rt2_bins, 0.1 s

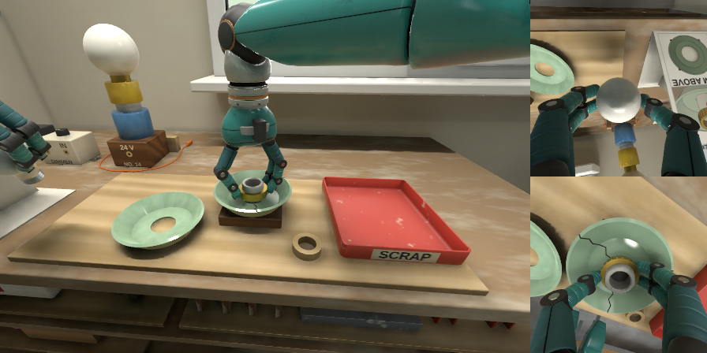R 532 96 63, 0 0 -100, 59 -80 0, 45, tips 0 -31 145, 12 31 146, -12 32 146. L 407 403 163, 37 17 -91, -6 99 16, 51, tips 0 35 145, 12 -33 146, -12 -33 146. Base. Head 9 29. Camera 196 15 277, 86 14 -49, 16 -99 0

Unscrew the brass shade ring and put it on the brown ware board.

0 128 128 128 127 128 172 194 128 128 128 128 128 128 128 128 128 128 128 128 128 128 128 182 128 128 128 128 128 128 128 128 128 128 128 128 128 128
